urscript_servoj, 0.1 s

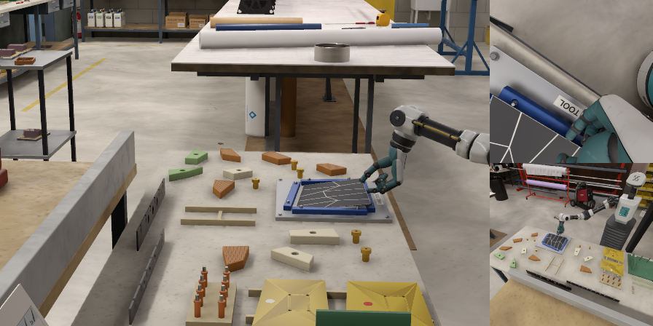R joints 45 41 56 42 -84 148, 586 -577 831, 83 16 -53, -52 -10 -85, 9, tips 15 30 125, 15 64 126, 7 44 75, -10 40 66, -22 39 59. Torso joints 283. Base. Camera 280 1532 1473, 29 -92 -27, -95 -30 1
servoj([0.7898, 0.7070, 0.9792, 0.7281, -1.4701, 2.5800])
rq_move(230)
set_thumb([0.015, 0.030, 0.125])
set_index([0.015, 0.064, 0.126])
set_middle([0.007, 0.044, 0.075])
set_ring([-0.010, 0.040, 0.066])
set_little([-0.022, 0.039, 0.059])
set_torso([0.283])
set_base([0.000, 0.000, 0.0000])

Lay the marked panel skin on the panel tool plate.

servoj([0.8738, 0.6661, 0.8766, 0.6578, -1.4708, 2.5435])
rq_move(231)
set_little([-0.021, 0.039, 0.059])
